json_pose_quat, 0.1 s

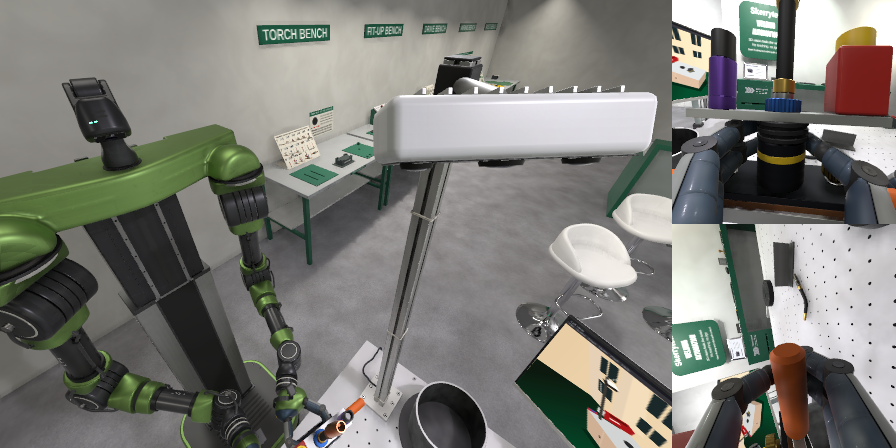R 522 -111 976, 91 -13 -39, -38 5 -92, 0, tips 0 2 139, 12 2 143, -12 1 143. L 538 24 1023, 99 -14 0, -14 -99 0, 39, tips 0 26 143, 12 -32 147, -12 -28 147. Base. Camera 720 -136 1866, -51 62 -59, 77 64 1
{"right": {"position": [0.522, -0.111, 0.976], "rotation": [0.363, -0.549, 0.627, -0.418], "gripper": 0.000, "thumb": [0.000, 0.002, 0.139], "index": [0.012, 0.002, 0.143], "middle": [-0.012, 0.001, 0.143]}, "left": {"position": [0.538, 0.024, 1.023], "rotation": [0.047, 0.706, -0.050, 0.705], "gripper": 0.039, "thumb": [0.000, 0.026, 0.143], "index": [0.012, -0.032, 0.147], "middle": [-0.012, -0.028, 0.147]}, "base": [0.000, 0.000, 0.000]}

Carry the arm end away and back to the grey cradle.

{"right": {"position": [0.523, -0.111, 0.976], "thumb": [0.000, 0.019, 0.128], "index": [0.012, -0.014, 0.135], "middle": [-0.012, -0.015, 0.134]}, "left": {"position": [0.539, 0.025, 1.026], "rotation": [0.047, 0.705, -0.050, 0.706], "gripper": 0.024, "thumb": [0.000, -0.004, 0.130], "index": [0.012, -0.004, 0.139], "middle": [-0.012, 0.000, 0.136]}, "base": [0.008, 0.001, 0.000]}
